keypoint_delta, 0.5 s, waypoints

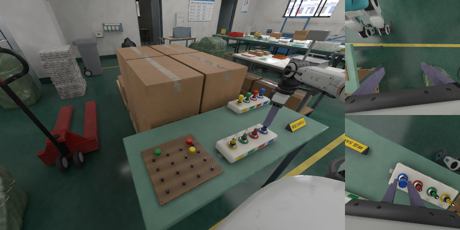R 482 426 524, 0 100 0, -73 0 -68, 35. L -479 247 0, 0 100 0, -82 0 -58, 128. Base. Camera 528, 0 59 81, 100 0 0

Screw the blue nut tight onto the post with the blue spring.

R499500500444500516555501485 L500500500 B500500500
